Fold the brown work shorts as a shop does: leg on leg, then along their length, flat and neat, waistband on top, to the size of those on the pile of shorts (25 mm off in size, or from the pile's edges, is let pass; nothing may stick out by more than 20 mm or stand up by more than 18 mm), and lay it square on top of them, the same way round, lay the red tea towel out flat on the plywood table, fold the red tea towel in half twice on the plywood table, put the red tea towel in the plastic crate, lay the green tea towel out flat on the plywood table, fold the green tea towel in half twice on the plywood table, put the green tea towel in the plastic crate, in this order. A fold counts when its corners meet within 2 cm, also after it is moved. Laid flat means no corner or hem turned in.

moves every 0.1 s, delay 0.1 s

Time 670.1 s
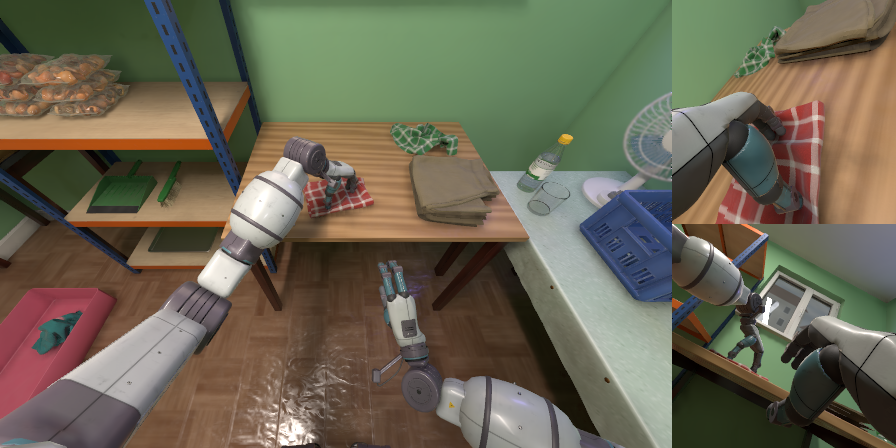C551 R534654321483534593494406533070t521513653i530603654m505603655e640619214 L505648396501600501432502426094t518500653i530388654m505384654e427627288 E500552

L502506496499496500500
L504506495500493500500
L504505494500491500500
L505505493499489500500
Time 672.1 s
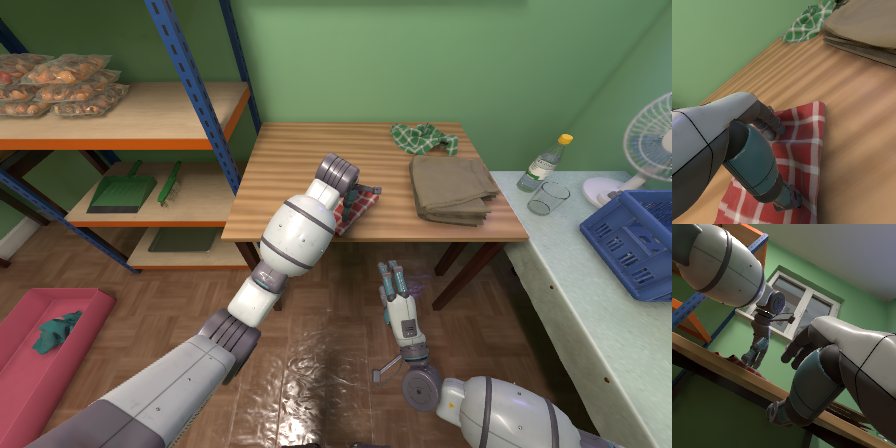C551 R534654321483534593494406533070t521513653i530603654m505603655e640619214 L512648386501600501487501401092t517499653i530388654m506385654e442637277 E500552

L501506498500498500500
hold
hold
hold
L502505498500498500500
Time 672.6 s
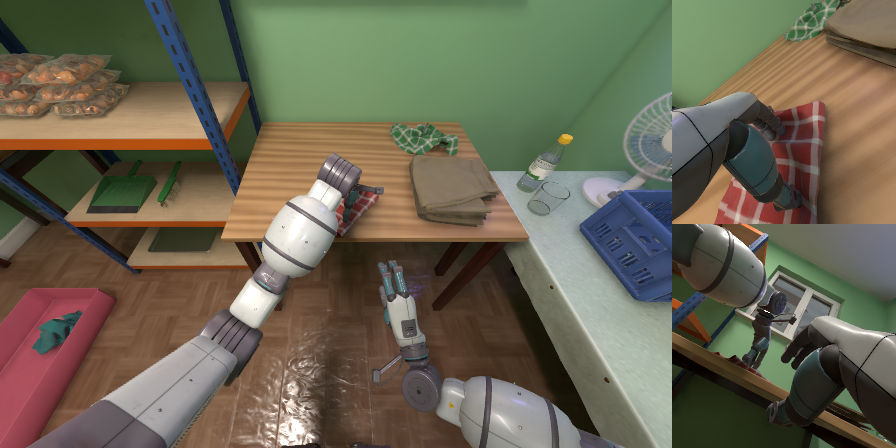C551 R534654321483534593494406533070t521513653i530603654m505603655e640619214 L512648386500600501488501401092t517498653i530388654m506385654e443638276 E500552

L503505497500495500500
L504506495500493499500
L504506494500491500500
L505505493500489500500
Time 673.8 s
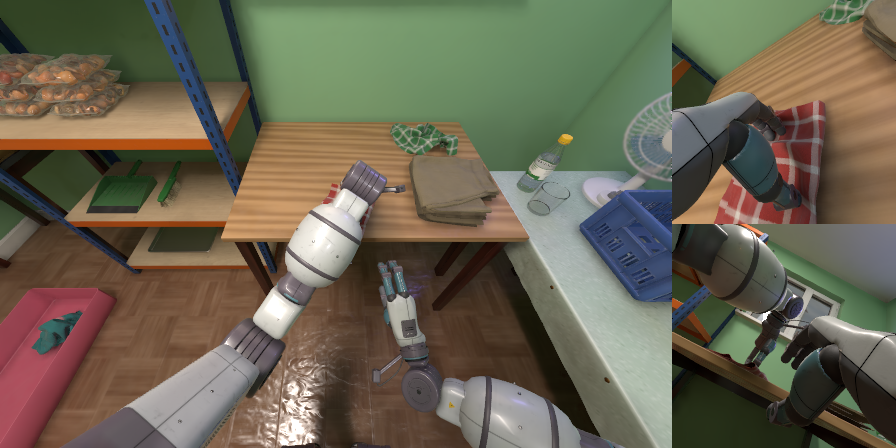C551 R534654321483534593494406533070t521513653i530603654m505603655e640619214 L516647381500600501523501403090t517497653i530388654m506386654e456640272 E500552

L505505494501489500500
L505506493501489501500
L505506493500489501500
L505506494500490500500
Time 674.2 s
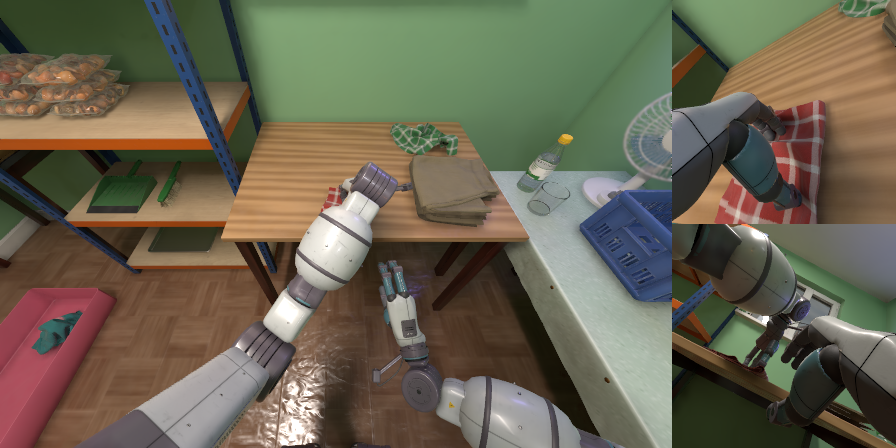C551 R534654321483534593494406533070t521513653i530603654m505603655e641619214 L517647379500600501537501407090t517497653i530388654m506386654e462640271 E500552

L504505495501490500500
L503505495501492501500
L503506496500494501500
hold
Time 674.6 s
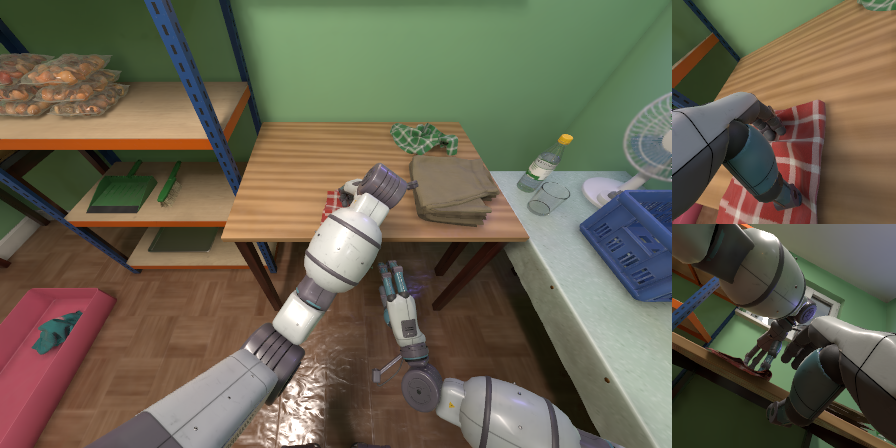C551 R534654321483534593494406533070t521513653i530603654m505603655e640619214 L518647377500600501547501412089t518496653i530388654m506386654e466640269 E500552

L502506499501498500500
L501506499
hold
hold
L501496499t504499500i499503500m500503500e492497507
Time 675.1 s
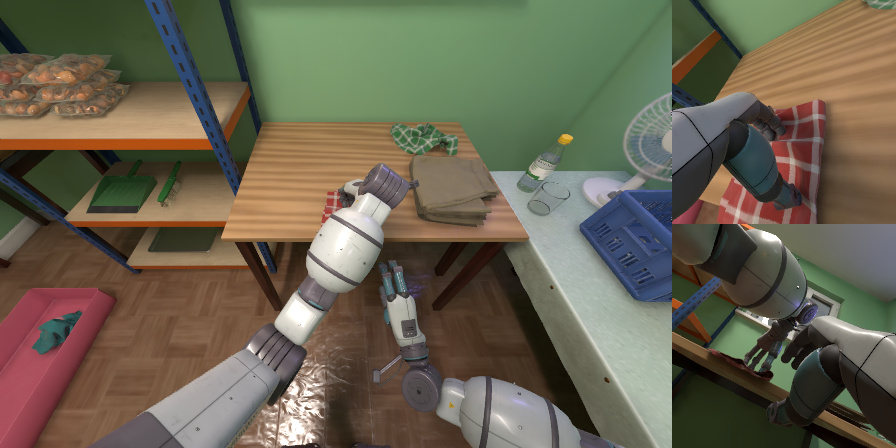C551 R534654321483534593494406533070t521513653i530603654m505603655e641619214 L519647377500600501549500413089t517497653i530388654m506386654e468640269 E500552

L501486499501500501500t504487501i499510501m500506500e484493516
L499479500501503501500t503473499i499518500m500511499e476491522
L495478499500507500500t503463496i500524498m500514499e472491521
L490481498499511500500t500508499i501498499m500500501e471495514
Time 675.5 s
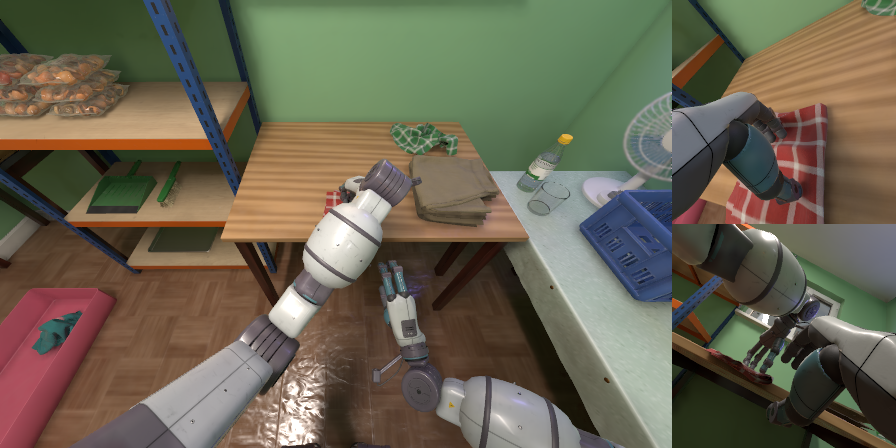C551 R534655321483534593494406533070t521513653i530603654m505603655e640619214 L519643376499600501548502412068t521484654i529398655m506392654e462638274 E500552

L492488498500509500500t499517500i501493500m500499501e481498506
Lt499516501i500495501m500501501
L500499500500501499500t500499500i500506501m500508500
Lt500492500i500510500m500510500
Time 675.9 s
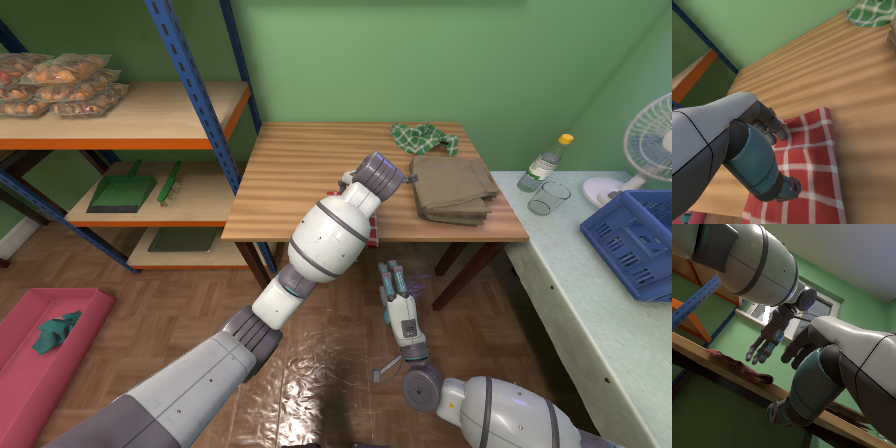C551 R534654321483534593494406533070t521513653i530603654m505603655e641619214 L516638376499600502538502407067t521486653i530401654m506397655e454636278 E500552

Lt500489500i500505500m500510500
Lt500490500i500505500m500505500
L500500500t500497500m500505500
Lt500497500
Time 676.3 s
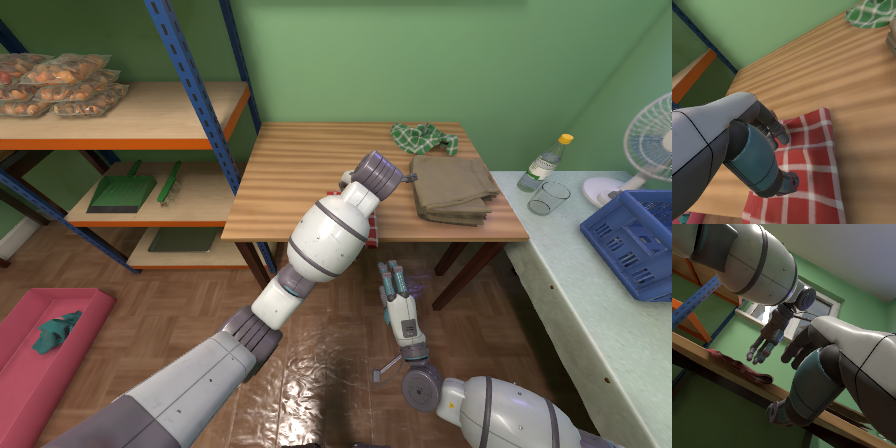C551 R534654321483534593494406533070t521513653i530603654m505603655e640619214 L516638376500600501538501407046t522475653i530409655m506408655e454637278 E500552

Lt501489498i500508498m500505499
R500500500 Lt499500500i500501500m500501500
Lt500501500i500498500
E498499
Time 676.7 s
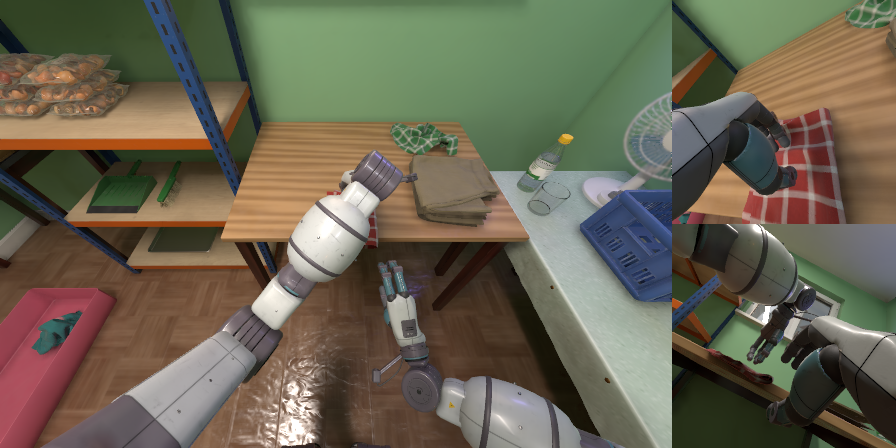C551 R534654321483534593494406533070t521513653i530603654m505603655e640619214 L516637376500600501538501407034t522468652i530416654m506413654e454636278 E500552

Lt500501500 E483492
E454478
E419461
E386446
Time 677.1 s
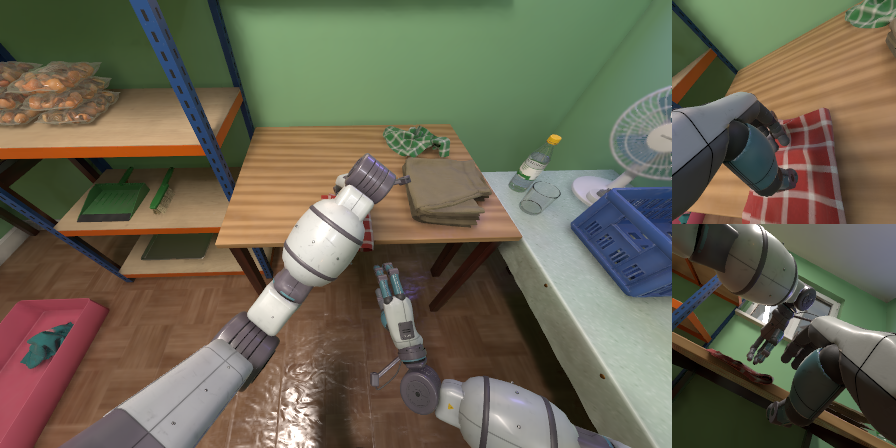C549 R529655322478534591492406533070t521513653i530603654m505603655e641620221 L508638376500600501543501410040t522472653i530412654m506412655e451637275 E497550

E365436
E358433
E367437
E391448
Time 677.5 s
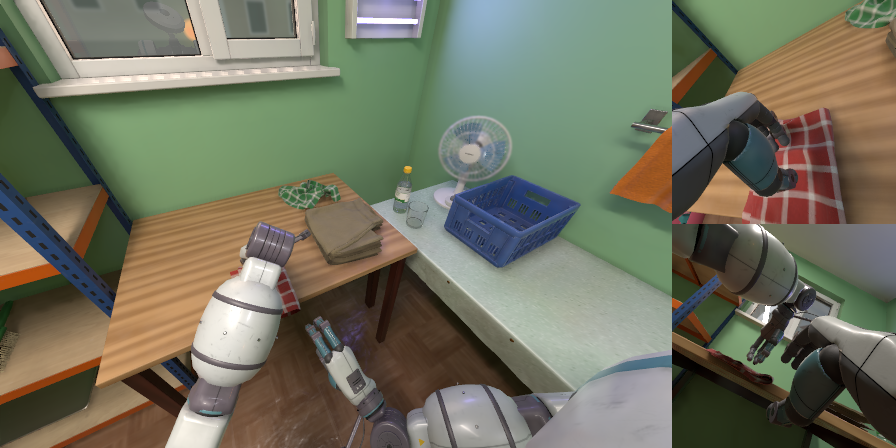C536 R481660322437534570477406525070t521513653i530603654m505603655e628625286 L437643359499600501581501441040t521472653i530412654m506412655e436642243 E468537

E427465
hold
hold
hold
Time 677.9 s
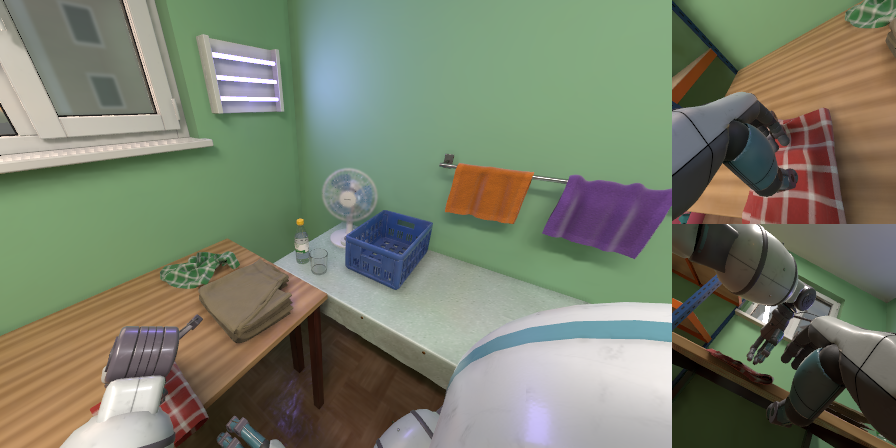C526 R448665306416534542470406515070t521513653i530603654m505603655e597629327 L393648325499600501597501475040t521472653i530412654m506412655e434647216 E447526

hold
hold
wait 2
E511505
E536517
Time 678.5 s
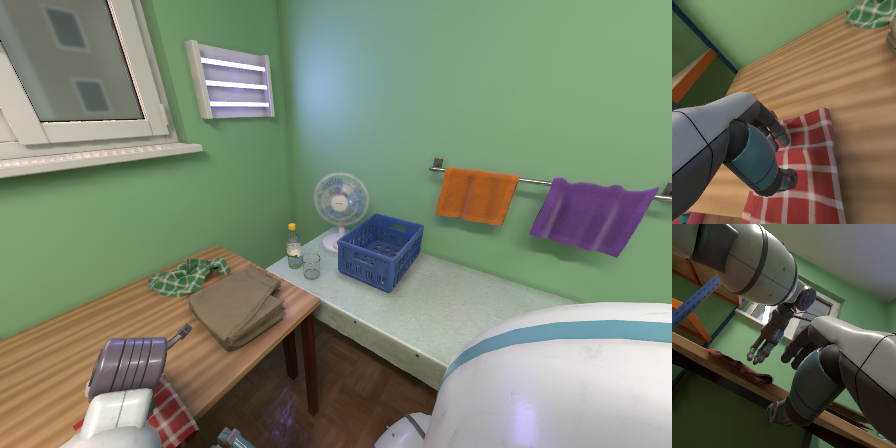C525 R446665305415534540469406515070t521513653i530603654m505603655e595630329 L391648323499600501597501476040t521472653i530412654m506412655e434647215 E446526

E570534
E605550
E630562
E642567
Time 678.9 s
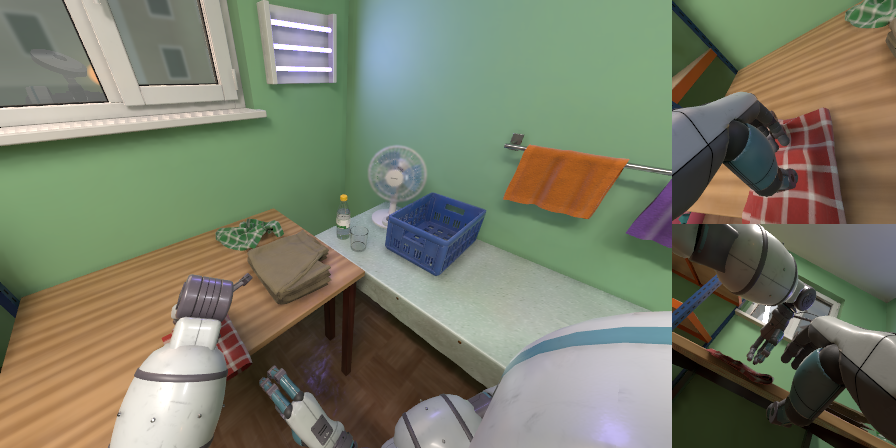C533 R471662318430534562475406523070t521513653i530603654m505603655e620626299 L423645350499600501587501450040t521472653i530412654m506412655e434644235 E462534

E637565
E618556
E585540
hold
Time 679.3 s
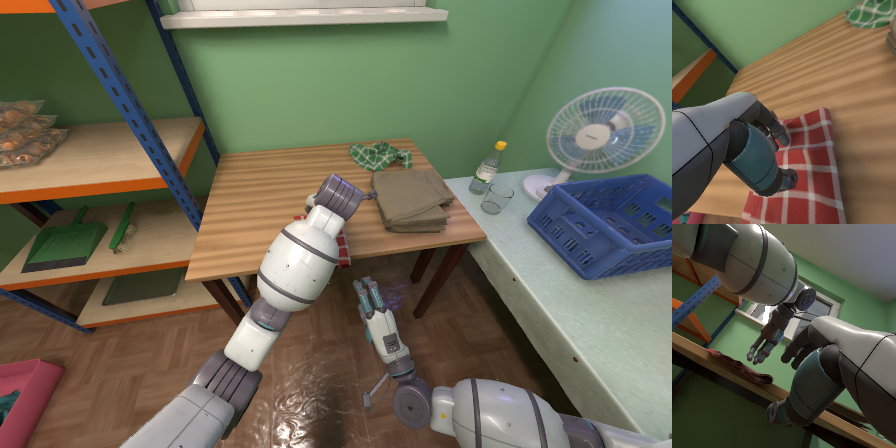C548 R523656323472534590490406533070t521513653i530603654m505603655e641620230 L499639376500600501548501412040t521472653i530412654m506412655e449638271 E493548

hold
hold
hold
hold
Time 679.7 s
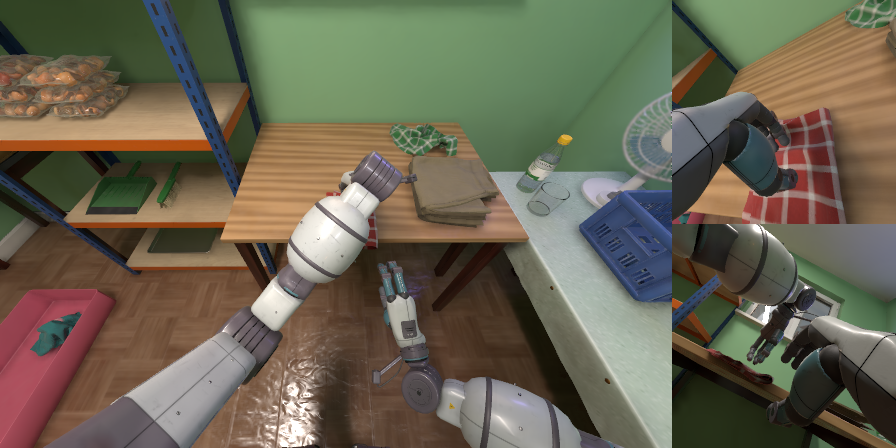C551 R534654321483534593494406533070t521513653i530603654m505603655e640619214 L516638376500600501538501407040t521472653i530412654m506412655e454637278 E500552

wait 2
L499499500500504500500t500504500i500497500m500496500
L497497499500509500500t500507500i500493500m500493500
L495496499500514500500t500510500i500490500m500490500
L494496498500517500500t500511500i500489500m500490500
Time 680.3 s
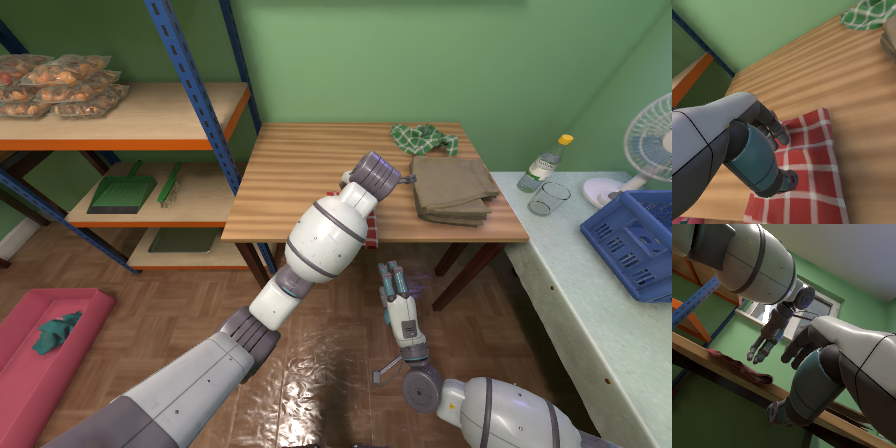C551 R534654321483534593494406533070t521513653i530603654m505603655e640619214 L516637376500600502532502405047t521475653i530408654m506408655e452637278 E500552

L494496499499518500500t500511500i500489500m500489500e467495507
L494496499499518500500t500511500i500489500m500489500e458489513
L493496499499518500500t500511500i500490500m500489500e455486514
L494497498499519499500t500511500i500490500m500489500e463490508
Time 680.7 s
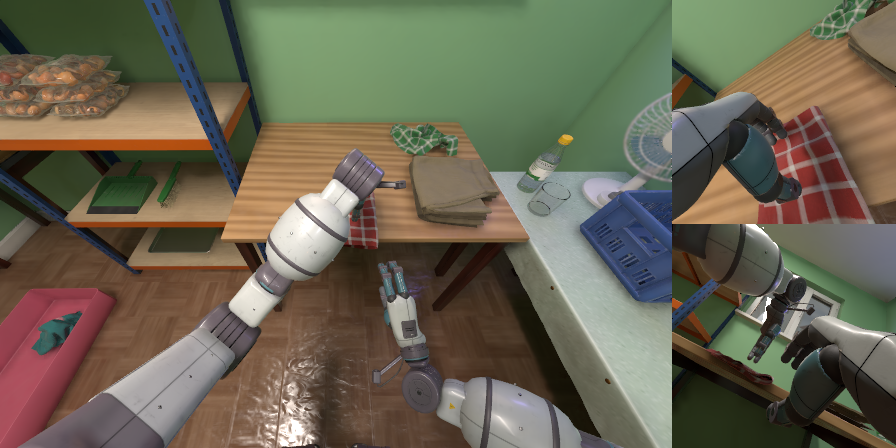C551 R534654321483534593494406533070t521513653i530603654m505603655e640619214 L514635375499600501508502400074t521489653i530394654m506394655e440635280 E500552

L494497498499519499500t500511500i500490500m500490500e471493504
L495497498499519499500t500508500
L495498498499518499500
L495499499499518499500
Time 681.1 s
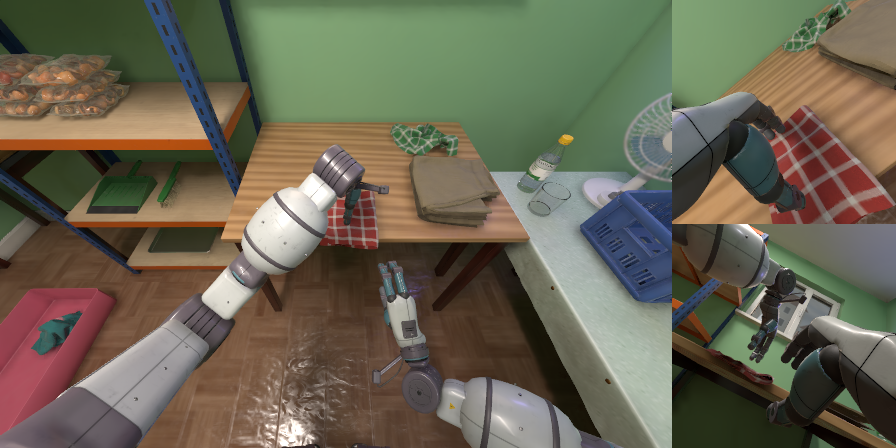C551 R534654321483534593494406533070t521513653i530603654m505603655e640619214 L511634374499600501482501402101t521503653i530382655m506382655e427631282 E500552

L495499499500519500500
L496499498500519500500
L496499498499519499500
L496500498499518499500
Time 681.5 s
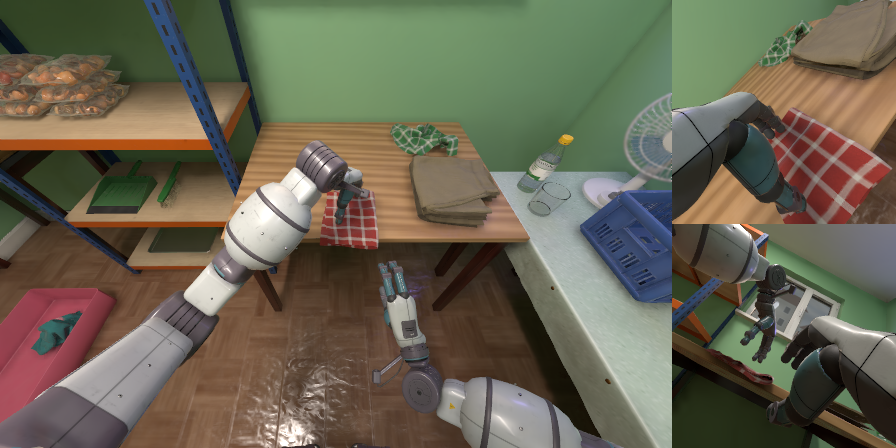C551 R534654321483534593494406533070t521513653i530603654m505603655e640619214 L510634373499600501457501410103t521504653i530381655m506381655e419629283 E500552

L495501498499518499500
L496502497500518500500
L496502498500519500500
L496502498500519499500
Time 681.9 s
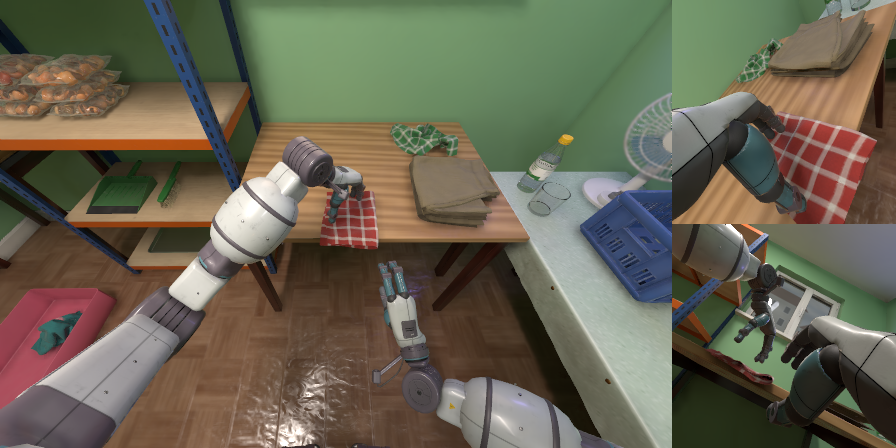C551 R534654321483534593494406533070t521513653i530603654m505603655e640619214 L508634372500600501435500424103t521504653i530381655m506381655e413625284 E500552

L496502498499518499500
L496504497499518500500
L497504497499519500500
L497505497500519499500
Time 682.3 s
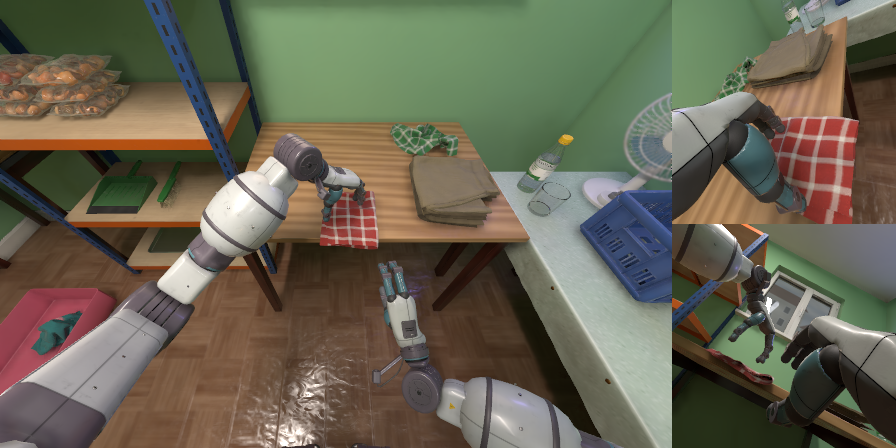C551 R534654321483534593494406533070t521513653i530603654m505603655e640619214 L507635371500600501417501444103t521504653i530381655m506381655e408622286 E500552

L496504498500518499500
L496506497499518500500
L497506497499518500500
L498506497499518500500
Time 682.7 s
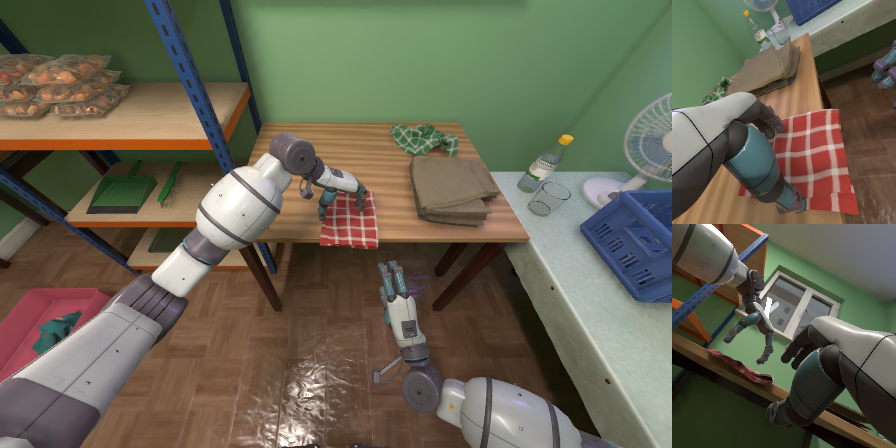C551 R534654321483534593494406533070t521513653i530603654m505603655e640619214 L505637370501600501405501468103t521504653i530381655m506381655e406619288 E500552

L498505498500517500500
L498505498500515500500
L499505498500512500500
L499503498499509500500
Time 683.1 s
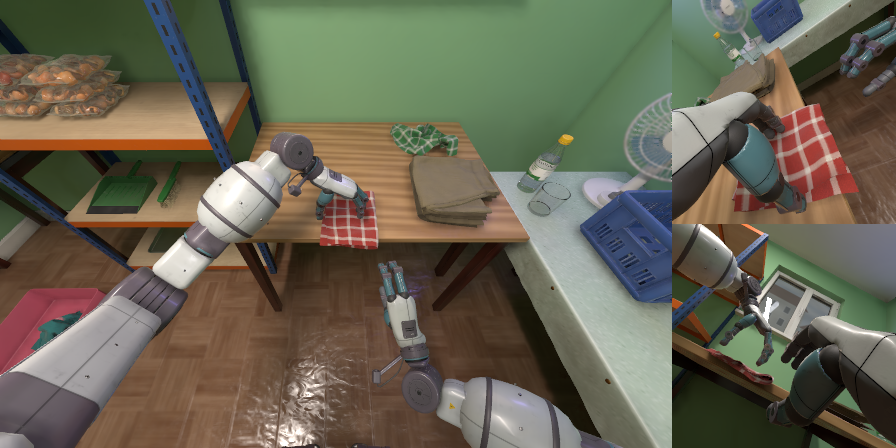C551 R534654321483534593494406533070t521513653i530603654m505603655e640619214 L504639369501600501400501491103t521504653i530381655m506381655e406617290 E500552

L499502499
hold
L500500500500500500500
hold
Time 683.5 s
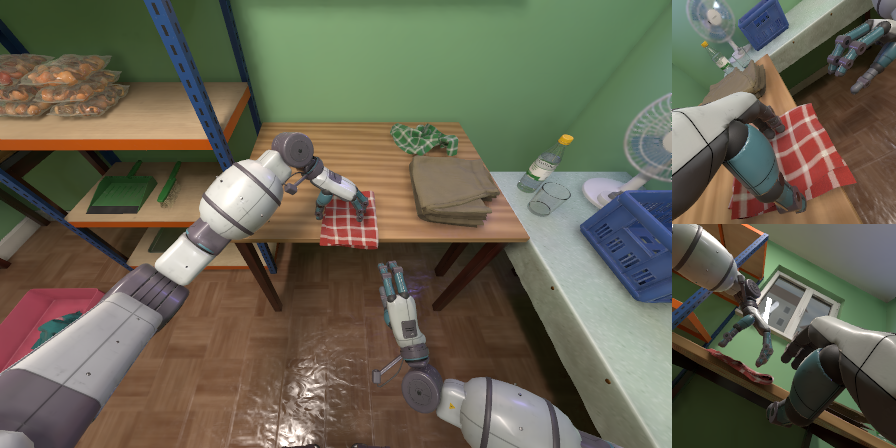C551 R534654321483534593494406533070t521513653i530603654m505603655e640619214 L504640368501600500400501500103t521504653i530381655m506381655e406616292 E500552

hold
L500500496500500499500
L500501492500500497500
L500501487500500495500
L500501486500500494500
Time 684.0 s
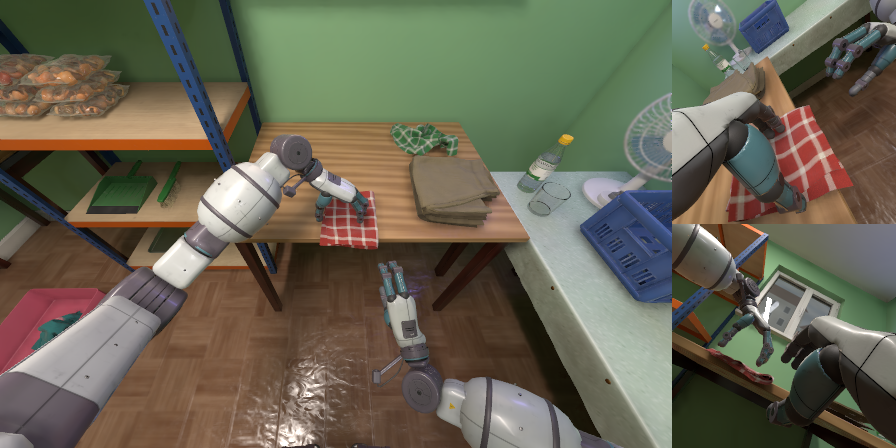C551 R534654321483534593494406533070t521513653i530603654m505603655e640619214 L504640366504600500400504500103t521504653i530381655m506381655e405617290 E500552

L501502486500500494500
L500503489500500494500
L500506490500500495500
L500508493500500496500
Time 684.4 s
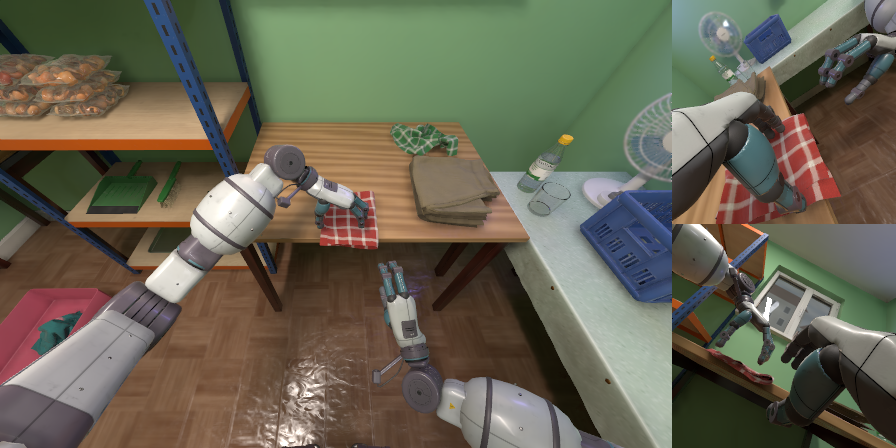C551 R534654321483534593494406533070t521513653i530603654m505603655e640619214 L505641361512599500401512500103t521504653i530381655m506381655e403621284 E500552

L501509495
L501507498500500498500
hold
L500502499
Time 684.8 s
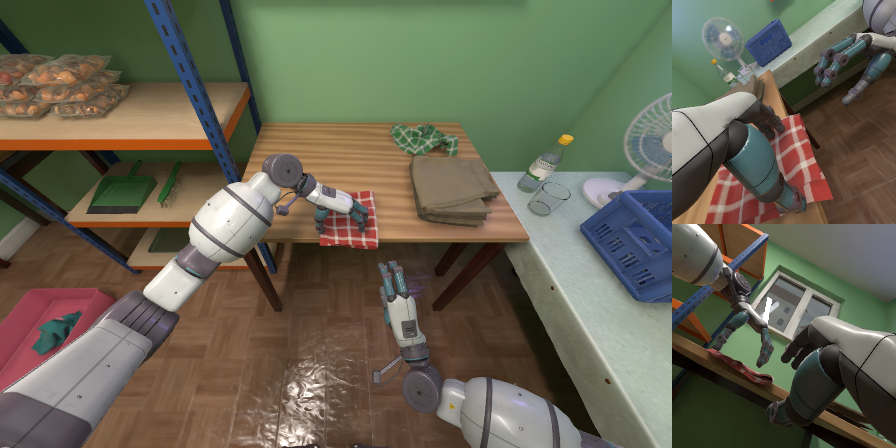C551 R534654321483534593494406533070t521513653i530603654m505603655e640619214 L505644359516599500401516500103t521504653i530381655m506381655e402623280 E500552

hold
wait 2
L500501501
L500504501
L500505500
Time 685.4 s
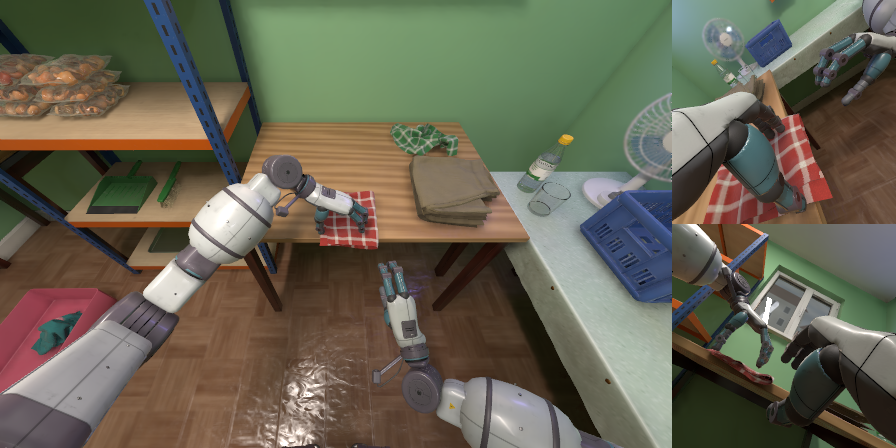C551 R534654321483534593494406533070t521513653i530603654m505603655e640619214 L505645359516599500401516500103t521504653i530381655m506381655e402624280 E500552

L500505499
L500504500
L500503500
L500502500t501500500
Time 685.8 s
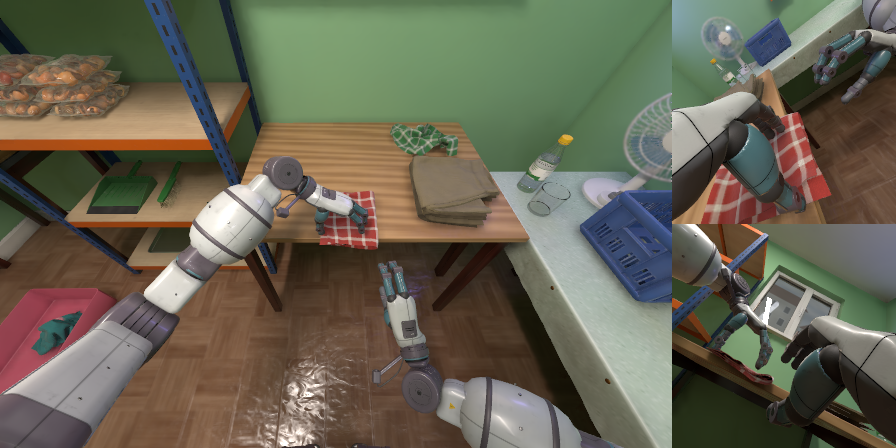C551 R534654321483534593494406533070t521513653i530603654m505603655e640619214 L505646359515599501401515500103t521504653i530381655m506381655e402624280 E500552

L500501500
hold
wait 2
Lt501500501
L501501500
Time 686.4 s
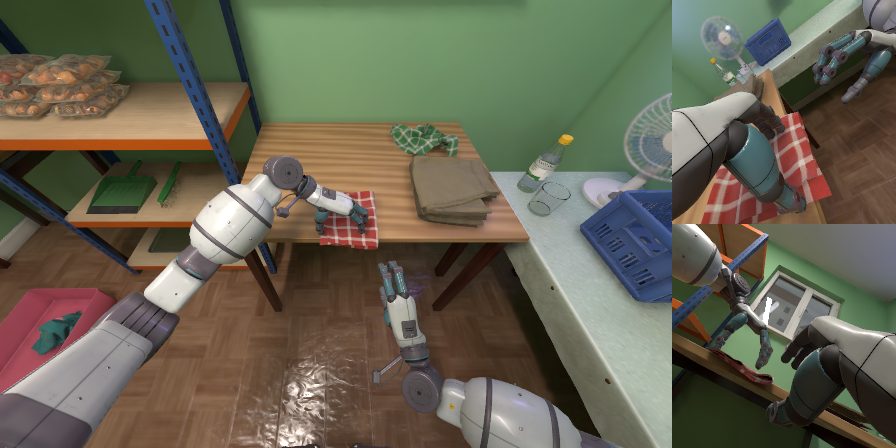C551 R534654321483534593494406533070t521513653i530603654m505603655e640619214 L505645359515599501401515500103t521504653i530381655m506381655e402624280 E500552

L502501500
L504502500
L504501500t502499500
L505501500
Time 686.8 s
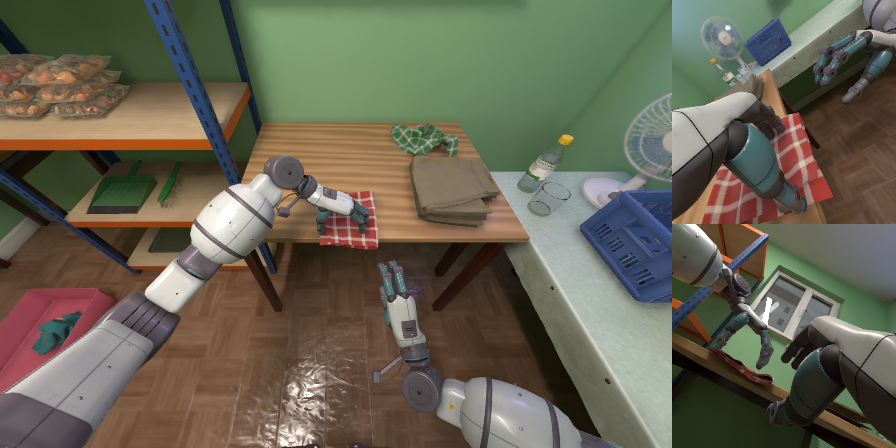C551 R534654321483534593494406533070t521513653i530603654m505603655e640619214 L506645359515599501401515500104t521505654i530381655m506381655e402624280 E500552

L505502500t501497500
L505501500
L504501499
Lt500498500
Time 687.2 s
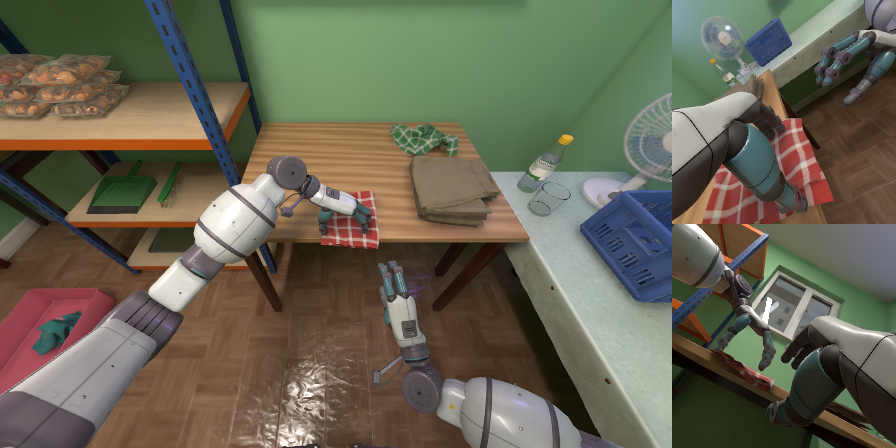C551 R534654321483534593494406533070t521513653i530603654m505603655e640619214 L508645359515599500401515500103t522504653i530381655m506381655e404624281 E500552

L502501500
L501501500
Lt500499500
hold
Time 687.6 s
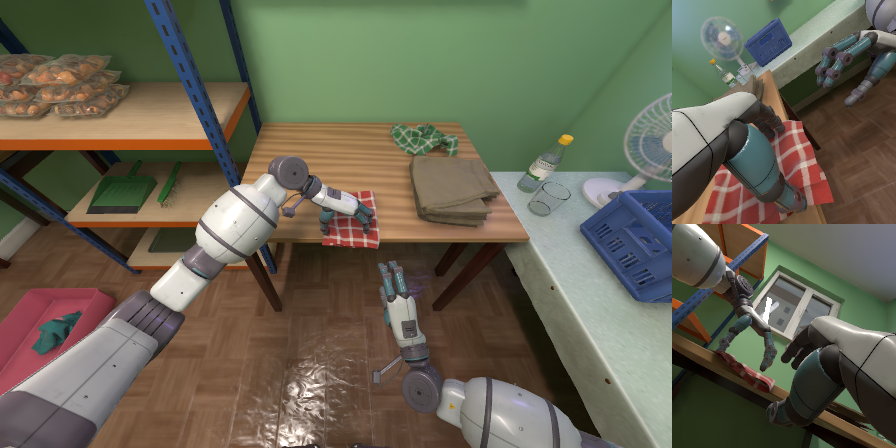C551 R534654321483534593494406533070t521513653i530603654m505603655e640619214 L509645359516599500401516500102t522503653i530381655m506381655e404624281 E500552

Lt500499500
hold
L498498500t499499500
L496494500
L494492501500500501500
L493493501500500502500t500501500
L492495501500500504500
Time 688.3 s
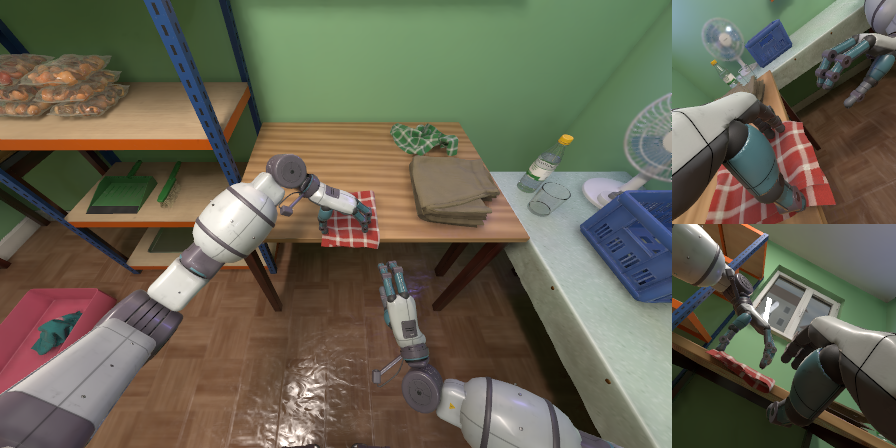C551 R534654321483534593494406533070t521513653i530603654m505603655e640619214 L507644359515599500401515500102t521503653i530381655m506381655e403623281 E500552

L491497501500500506500
L490498502500500507500
L491499502499500507500
L491500502499500507500
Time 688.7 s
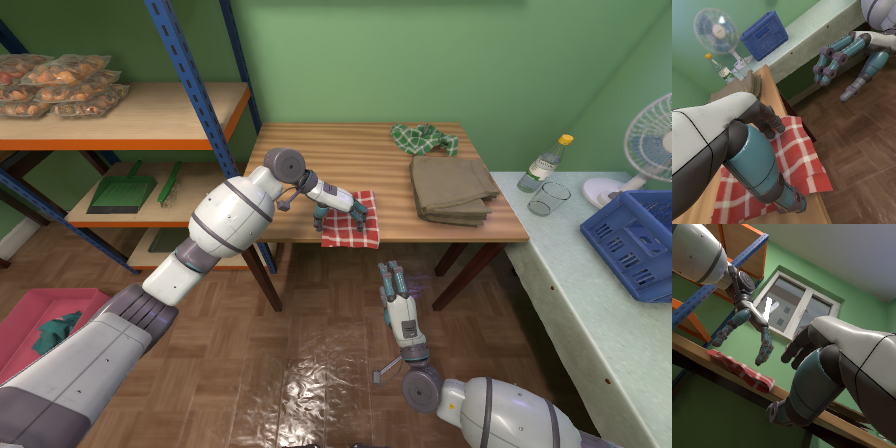C551 R534654321483534593494406533070t521513653i530603654m505603655e640619214 L503642360508600501400508500103t521504653i530381655m506381655e401621283 E500552

L491500502500500507500
L491500501500500507500
L492501500500500507500
L493501500500500507500
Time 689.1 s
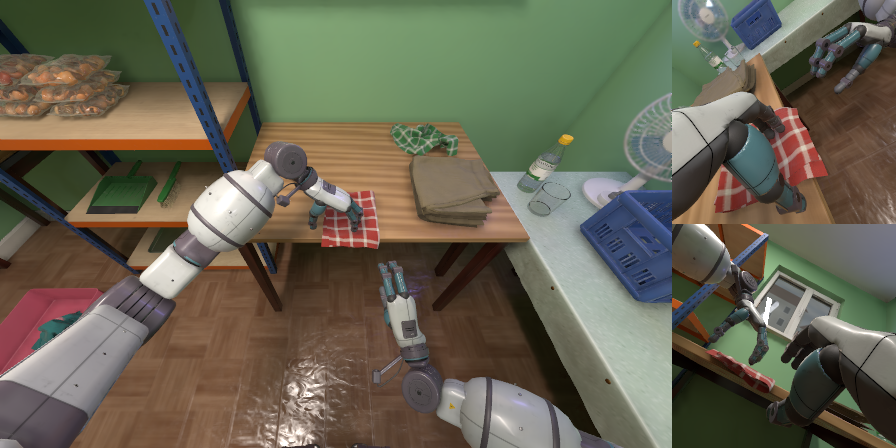C551 R534654321483534593494406533070t521513653i530603654m505603655e640619214 L499642360498600500400498500103t521504653i530381655m506381655e400618286 E500552

L493502500500500506500
L495502500500500505500
L496502500
L498501500500500502500
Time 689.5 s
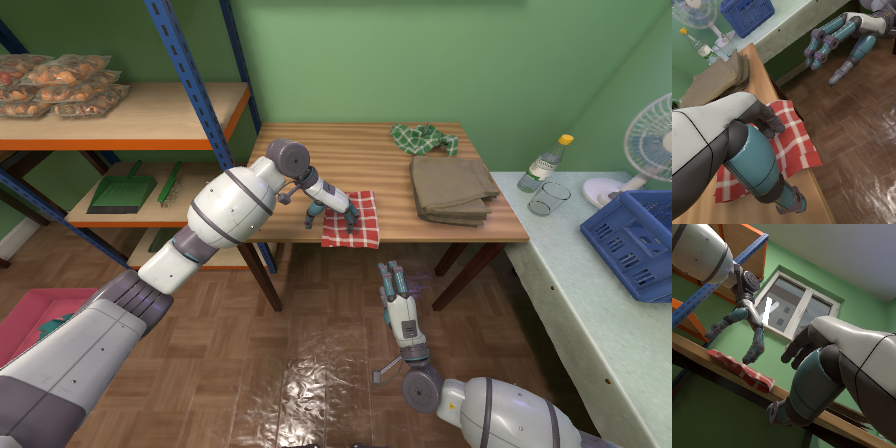C551 R534654321483534593494406533070t521513653i530603654m505603655e640619214 L496643360490599500401490500103t521504653i530381655m506381655e400616288 E500552

hold
hold
hold
L500501500
L500502500
